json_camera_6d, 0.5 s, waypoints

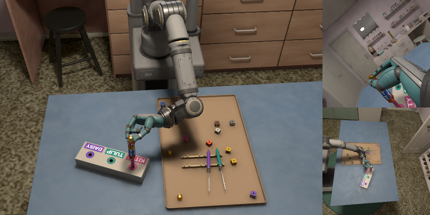R -85 86 1089, -44 67 -59, -90 -32 30, 4, tips 13 28 104, 13 51 105, 6 38 53. Base. Camera 1852, 0 -70 -71
{"arm": {"position": [-0.085, 0.086, 1.089], "rotation": [-0.017, -0.668, -0.744, -0.898, -0.317, 0.304], "gripper": 0.004, "thumb": [0.013, 0.028, 0.104], "index": [0.013, 0.051, 0.105], "middle": [0.006, 0.038, 0.053]}, "base": [0.000, 0.000, 0.000]}

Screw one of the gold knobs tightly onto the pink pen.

{"arm": {"position": [-0.088, 0.085, 1.089], "rotation": [0.018, -0.669, -0.743, -0.981, 0.132, -0.142], "gripper": 0.006, "thumb": [0.013, 0.025, 0.104], "index": [0.013, 0.053, 0.105], "middle": [0.006, 0.037, 0.054]}, "base": [0.000, 0.000, 0.000]}
